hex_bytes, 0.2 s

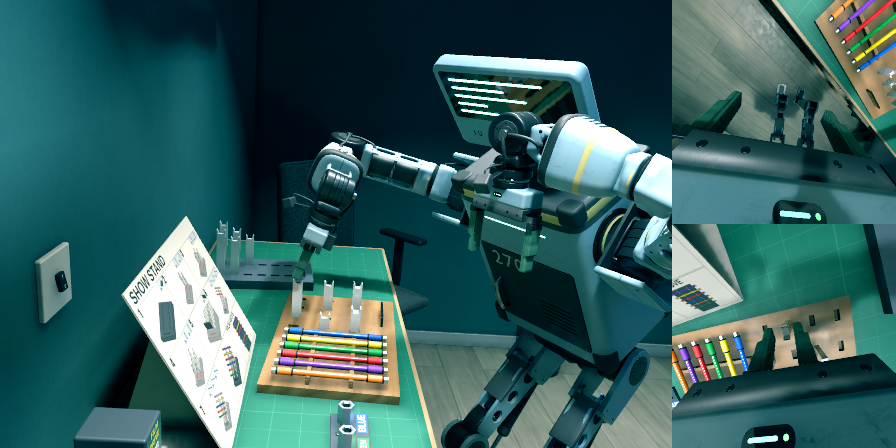R -53 472 1284, -34 94 2, 6 0 100, 26. L 302 311 993, 0 100 0, -52 0 85, 110. Base. Camera 601, 2 27 96, 100 -6 0

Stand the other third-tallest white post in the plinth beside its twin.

7C380A8D5800800800C2B800800800800800800000800800800
